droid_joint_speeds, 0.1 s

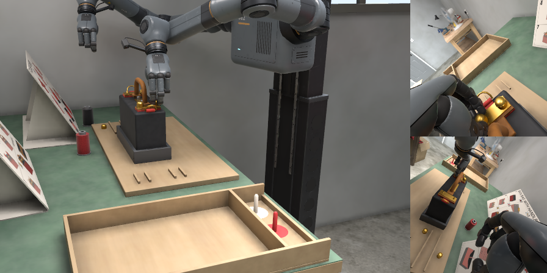R joints 31 70 -2 94 100 -91 -38, 560 -384 285, 0 0 -100, 50 87 0, 9, tips 17 29 107, 25 64 109, 6 44 75, -13 40 67. L joints 100 36 -95 102 83 -101 153, 556 40 193, 1 0 -100, -37 -93 0, 10, tips 17 -34 122, 25 -61 124, 6 -61 124, -13 -40 62. Torso joints 699. Base. Camera 1215 1166 519, -57 -76 -32, -80 60 1

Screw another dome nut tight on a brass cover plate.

[0.02, -0.01, -0.02, -0.03, -0.01, 0.00, -0.01, 0.91, 0.000, 0.000, 0.000, 0.000, 0.000, 0.000, 0.000, 0.000, 0.000, 0.000, 0.000, 0.000, -0.03, 0.67, -0.23, 0.89, -1.16, 0.94, -1.55, 1.00, -0.010, 0.007, 0.000, 0.000, 0.000, 0.000, 0.000, 0.000, 0.000, 0.000, 0.002, -0.015, 0.000, 0.000, 0.000, 0.00]
